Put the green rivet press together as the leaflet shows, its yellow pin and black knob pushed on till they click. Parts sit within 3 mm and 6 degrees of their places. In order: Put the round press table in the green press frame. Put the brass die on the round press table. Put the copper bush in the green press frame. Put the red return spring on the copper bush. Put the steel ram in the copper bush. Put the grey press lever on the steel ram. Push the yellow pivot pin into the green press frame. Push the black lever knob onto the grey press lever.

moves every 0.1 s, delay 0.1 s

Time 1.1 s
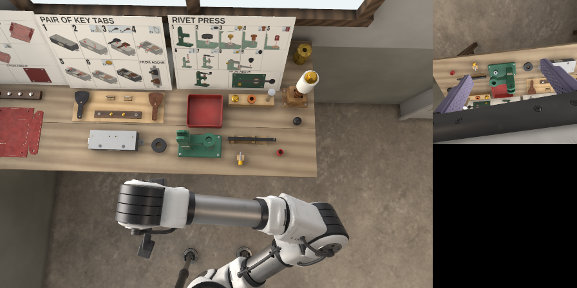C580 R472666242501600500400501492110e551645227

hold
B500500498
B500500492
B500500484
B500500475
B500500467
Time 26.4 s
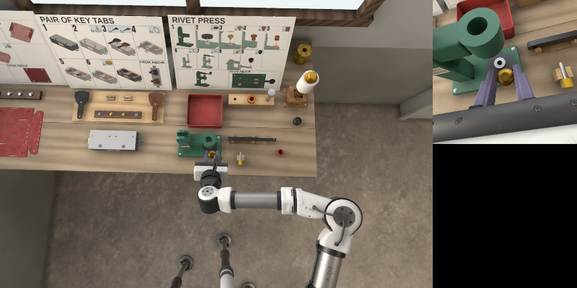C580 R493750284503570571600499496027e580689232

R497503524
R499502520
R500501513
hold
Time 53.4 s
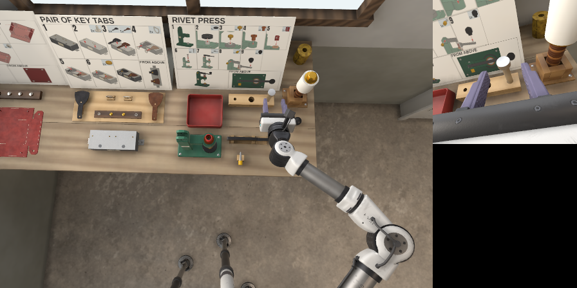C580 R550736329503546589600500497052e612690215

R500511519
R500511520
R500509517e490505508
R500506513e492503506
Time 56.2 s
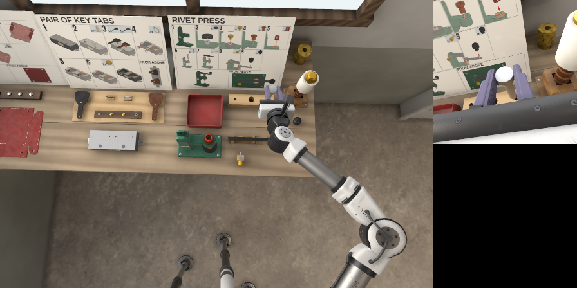C580 R546727335503546589600500497027e607683218

R468476465e497482498
R467476465e495482499
R466476465e493482500
R467476465e492481500
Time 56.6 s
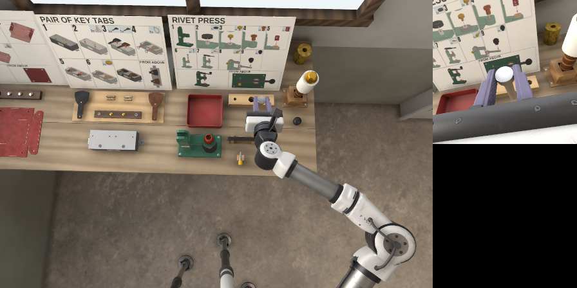C580 R533717320503546589600500497027e605675217

R467475465e489480501
R467475465
R466476464501500499500
R466476465e485498509
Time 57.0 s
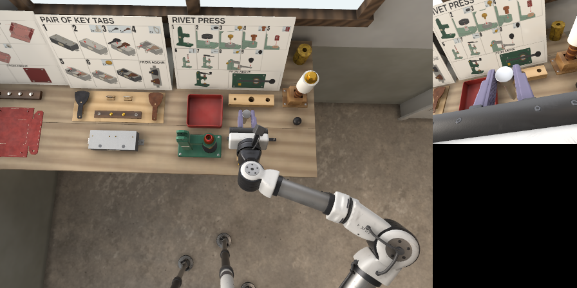C580 R520706305503545589600500497027e600667218

R468476467e485501510
R472479470
R478483476
R485489484e490501506
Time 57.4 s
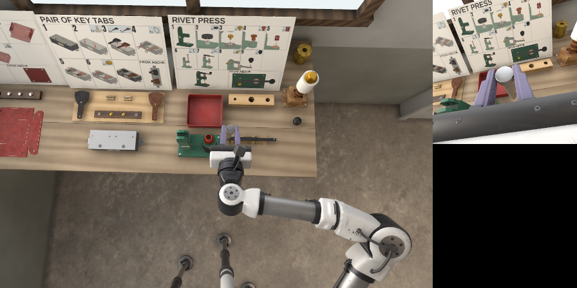C580 R507697291503545589600499497027e593665221

R492494492e495510507
Re498511505
R499499499
hold
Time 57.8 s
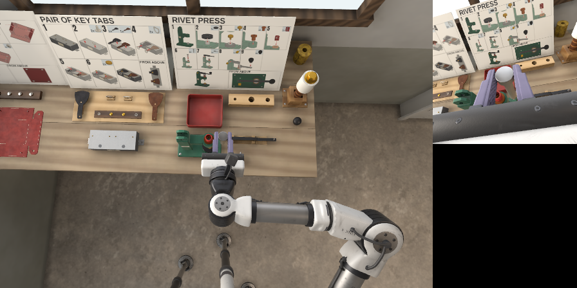C580 R504695288503545589600500497027e592669223

hold
hold
R494499503
R488498507
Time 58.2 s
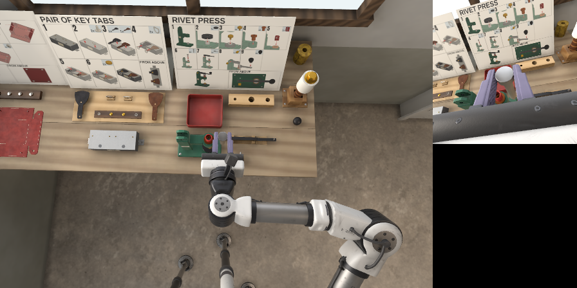C580 R503695289503545589600500497027e591669223

R480497511
R475498513
R479503510500500501500
R487508506
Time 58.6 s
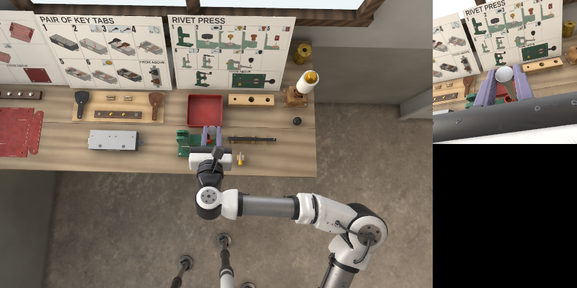C580 R494695293503545589600500497027e582669227

R495511503
R498513501
R500514499
R500514499
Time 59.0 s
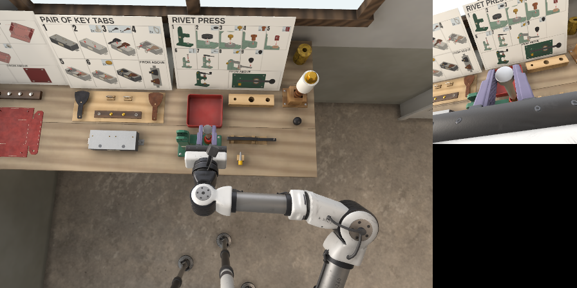C580 R493700294503545589600500497027e581672228

R500514500
R500514500
R500515500
R500517500
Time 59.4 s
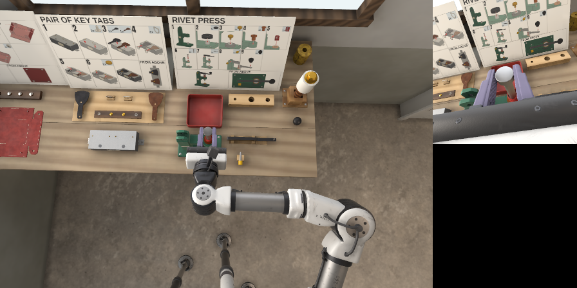C580 R493707294503545589600500497027e581675229

R500521500
R500523500
R500523500
R500521500
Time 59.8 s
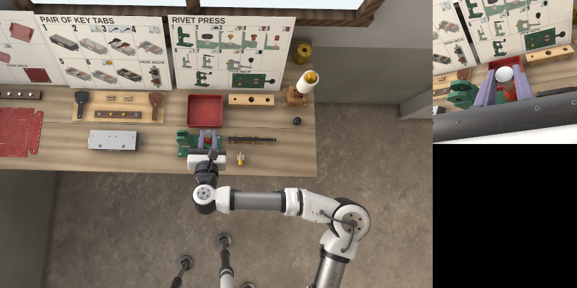C580 R493716294502545589600500497027e581680230

R500515500
R501510500
R501508500
R501507501
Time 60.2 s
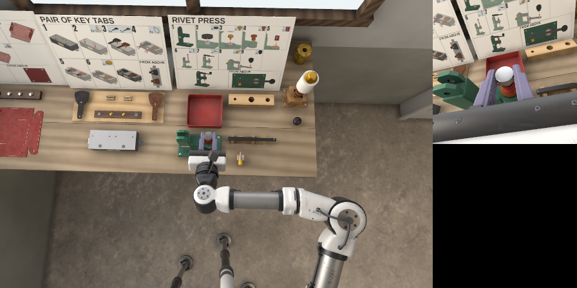C580 R493722294502545589600500497027e581683231

R500505501
hold
hold
R501501501499500500515
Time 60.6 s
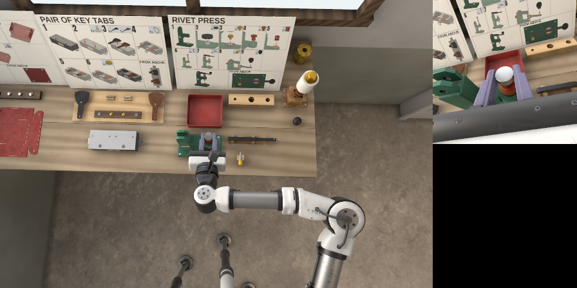C580 R493723294502545589600500497027e581684231

hold
hold
hold
hold
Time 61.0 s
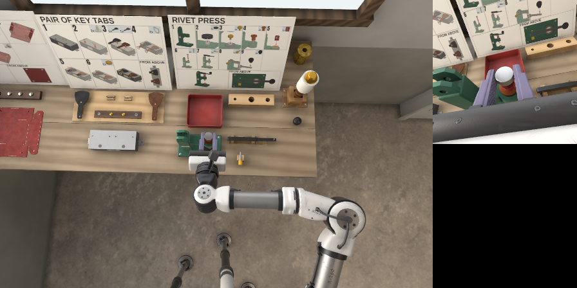C580 R493723294502546589600500497042e581684231

hold
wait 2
R499497494
R499494488
R500490479500500499500e501490498
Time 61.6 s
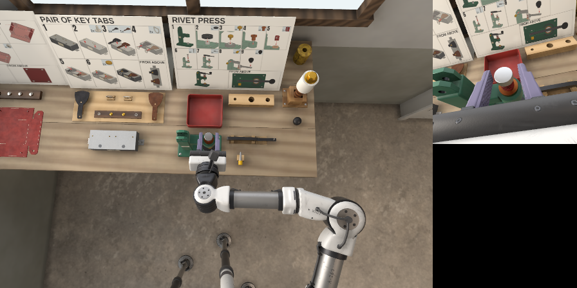C580 R493722293502546589600500497042e581683231

R501488473499499499494e503486496
R504491476497497497500e509489495
R509498484493493495500e517493492
R517507494489488492500e529494487
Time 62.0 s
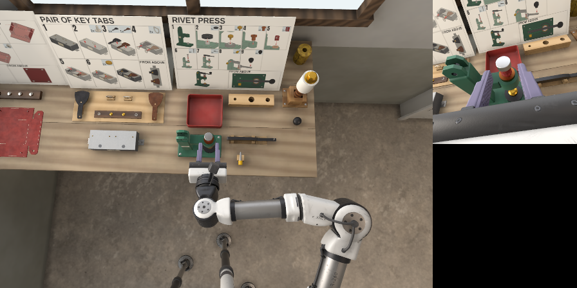C580 R494718283501548588600497501038e585679229

R522514501486483490500e537496482
R527520507484477489500e543499477
R530525510483472489500
R530526513483468491500
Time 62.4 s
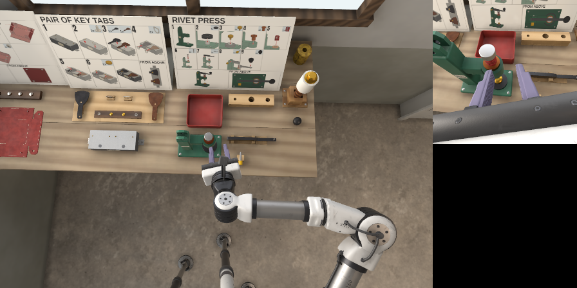C580 R504725284487567573594485530036e602678220

R528527514485466493500
R525525515488466495500e522511485
R524524515491468498500e514518492
R524523516493468500500
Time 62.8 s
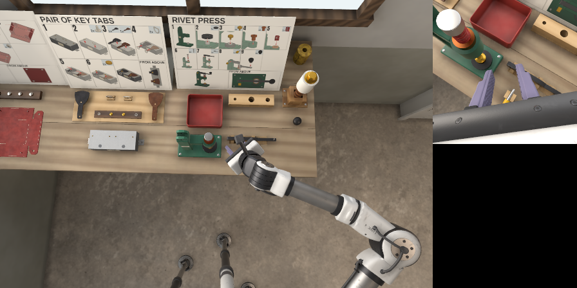C580 R515737290465582545567487574036e612683213

R524524516495467502500
R522523515496467504500
R520521513497470506500
R516517510499475506500
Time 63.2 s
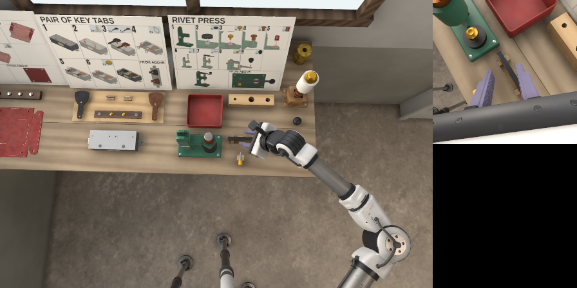C580 R525747296447583517526497597036e612701215

R512513507500482505500
R507507504501490503500
R503503502500496502500
R501501501
